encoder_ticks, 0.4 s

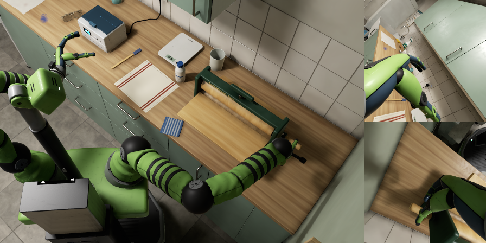R joints -18 -50 -78 100 126 -50 -12, 68 -886 1105, 63 -63 -45, -32 33 -89, 30, tips 16 8 146, 15 72 143, 6 35 80. L joints -42 7 -5 146 23 -58 60, 503 -35 1315, 56 -83 -3, -83 -56 -2, 118, tips 15 27 141, 23 -110 144, 6 -110 144. Torso joints 542. Camera -551 -370 2412, 51 -4 -86, -7 -100 1
1839,1482,1162,3187,3483,1474,1906,30,16,8,146,15,72,143,6,35,80,1565,2130,1993,3713,2311,1388,2726,118,15,27,141,23,-110,144,6,-110,144,542

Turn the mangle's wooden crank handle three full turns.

1751,1493,1110,3136,3467,1480,1930,28,15,9,146,15,72,143,6,34,81,1566,2130,1993,3713,2311,1388,2726,118,15,27,141,23,-110,144,6,-110,144,542
